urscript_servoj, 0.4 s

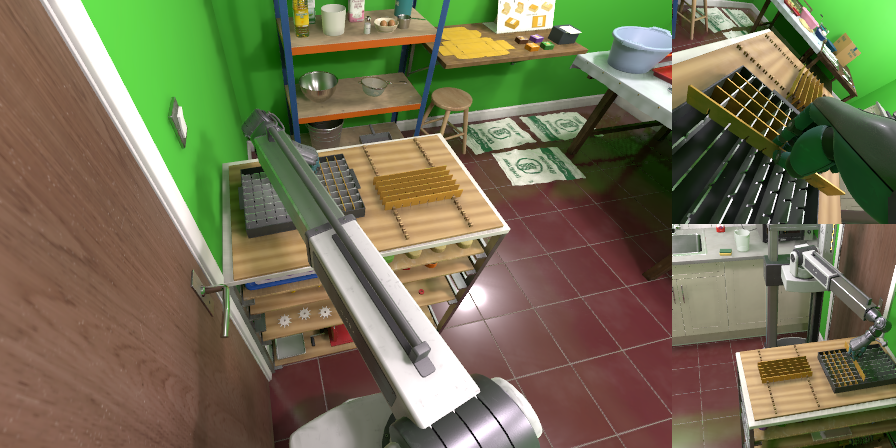R joints -17 89 304 -38 -100 100, 810 116 983, -5 -4 -100, 6 -100 4, 0, tips 14 41 122, 24 54 121, 6 54 123, -8 28 64, -17 31 56. Torso joints 698. Base. Head -10 50. Camera 30 159 1673, 63 -11 -77, -17 -99 0
servoj([-0.3017, 1.5478, 0.304, -0.6608, -1.7421, 1.7437])
rq_move(255)
set_thumb([0.014, 0.041, 0.122])
set_index([0.024, 0.054, 0.121])
set_middle([0.006, 0.054, 0.123])
set_ring([-0.008, 0.028, 0.064])
set_little([-0.017, 0.031, 0.056])
set_torso([0.698])
set_base([0.000, 0.000, 0.0000])
set_head([-0.1703, 0.8784])

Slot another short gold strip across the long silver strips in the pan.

servoj([-0.2995, 1.5353, 0.304, -0.6524, -1.7327, 1.7579])
set_thumb([0.016, 0.056, 0.116])
set_index([0.023, 0.048, 0.119])
set_middle([0.005, 0.046, 0.119])
set_ring([-0.009, 0.029, 0.063])
set_little([-0.017, 0.031, 0.057])
